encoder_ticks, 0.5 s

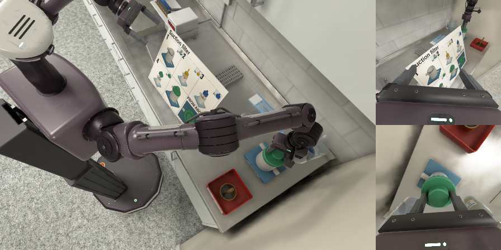R joints -42 134 -5 60 -54 53 77, 473 -632 138, 0 0 -100, -30 95 0, 60. L joints 74 58 -42 121 -65 14 -90, 473 56 312, 32 -78 -54, -93 -35 -4, 110. Torso joints 734. Base. Camera 39 -499 900, 34 25 -91, 66 -75 4
1576,3573,1995,2729,1433,2656,2921,60,2896,2706,1568,3429,1305,2208,1020,110,734,0,0,2048

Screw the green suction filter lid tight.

1608,3648,1823,2806,1717,2709,2418,60,2894,2706,1568,3430,1306,2207,1019,110,734,0,0,2048
